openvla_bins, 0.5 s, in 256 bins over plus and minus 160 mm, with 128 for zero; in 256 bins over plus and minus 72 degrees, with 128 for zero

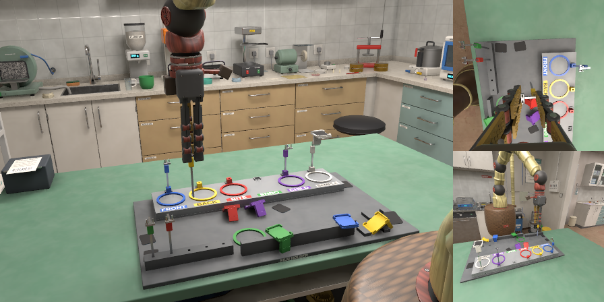R -77 -3 850, 2 93 37, -27 -35 90, 26. Base. Camera 483, -3 -94 -34

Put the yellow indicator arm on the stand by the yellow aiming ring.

129 101 216 128 128 128 37 128 128 128
